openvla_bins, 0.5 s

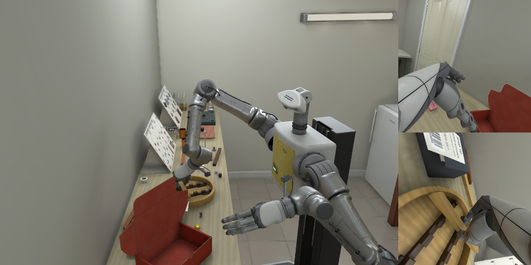R -89 268 1712, -5 59 81, -93 26 -25, 6, tips 16 35 134, 17 66 135, 7 48 68, -11 46 60. L 116 270 1046, -77 35 53, 55 -4 83, 104, tips 9 10 133, 25 -112 135, 6 -113 135, -11 -113 131. Base. Camera 948, -2 -93 -37

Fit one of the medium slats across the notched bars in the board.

129 136 130 124 129 126 0 128 128 128 128 128 128 128 128 128 128 128 128 128 128 128 128 128 128 255 128 128 128 128 128 128 128 128 128 128 128 128 128 128 128
